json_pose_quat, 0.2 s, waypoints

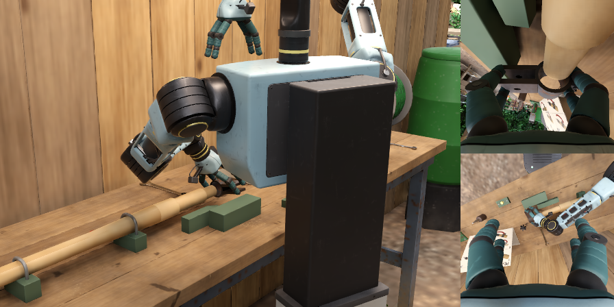R 401 -62 490, 0 0 -100, 0 100 0, 112, tips 19 -66 131, 19 66 131, -19 66 131, -19 -66 131. L 517 -102 72, 0 -58 -82, 92 32 -23, 92, tips 19 53 131, 19 -55 132, -19 -55 132, -19 52 133. Base. Camera -910 703 681, 83 -48 -30, -50 -87 0
{"right": {"position": [0.401, -0.062, 0.490], "rotation": [0.001, 0.000, -1.000, 0.000], "gripper": 0.112, "thumb": [0.019, -0.066, 0.131], "index": [0.019, 0.066, 0.131], "middle": [-0.019, 0.066, 0.131], "ring": [-0.019, -0.066, 0.131]}, "left": {"position": [0.517, -0.102, 0.072], "rotation": [0.167, 0.526, 0.795, -0.253], "gripper": 0.092, "thumb": [0.019, 0.053, 0.131], "index": [0.019, -0.055, 0.132], "middle": [-0.019, -0.055, 0.132], "ring": [-0.019, 0.052, 0.133]}, "base": [0.000, 0.000, 0.000]}

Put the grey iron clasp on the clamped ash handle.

{"right": {"position": [0.402, -0.061, 0.489], "rotation": [0.000, 0.000, -1.000, 0.000]}, "left": {"position": [0.506, -0.061, 0.072], "rotation": [0.168, 0.527, 0.795, -0.250], "gripper": 0.078, "thumb": [0.019, 0.006, 0.125], "index": [0.018, 0.016, 0.114], "middle": [-0.020, 0.016, 0.113], "ring": [-0.020, -0.014, 0.114]}}
